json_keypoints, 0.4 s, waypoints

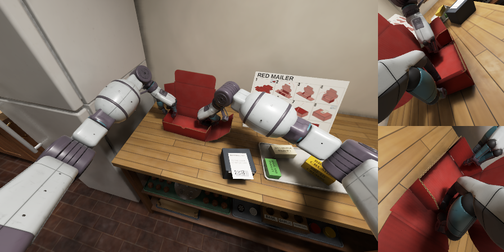R 775 -138 28, 21 -33 -92, 34 91 -25, 0, tips 25 44 133, 29 65 135, 9 56 78. L 838 91 56, 10 -5 -99, 21 98 -3, 0, tips 23 -46 152, 24 -76 154, 9 -55 78. Base. Head -2 44. Camera 193 -2 594, 71 -2 -70, -3 -100 0
{"right": {"points": [750.5, -98.0, 138.1, 771.9, -147.2, 30.2, 778.6, -129.0, 25.1], "thumb": [24.9, 44.0, 132.9], "index": [29.1, 65.2, 134.6], "middle": [8.8, 55.5, 78.4]}, "left": {"points": [826.2, 96.6, 175.6, 840.1, 100.6, 56.0, 835.9, 81.0, 56.6], "thumb": [22.8, -46.4, 152.1], "index": [23.7, -76.5, 153.9], "middle": [8.7, -55.4, 78.4]}, "base": [0.0, 0.0, 0.000], "head": [-0.029, 0.776]}

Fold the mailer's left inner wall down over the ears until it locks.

{"right": {"points": [750.9, -96.7, 134.8, 771.9, -148.4, 28.1, 778.7, -129.7, 22.4], "thumb": [27.6, 58.7, 125.7], "index": [30.3, 52.3, 126.7], "middle": [8.8, 55.5, 78.8]}, "left": {"points": [822.5, 87.0, 175.0, 839.3, 98.1, 56.2, 835.2, 78.5, 55.5], "thumb": [25.6, -67.8, 144.0], "index": [27.6, -55.8, 146.0], "middle": [8.7, -55.5, 78.4]}, "base": [0.0, -0.1, -0.001]}
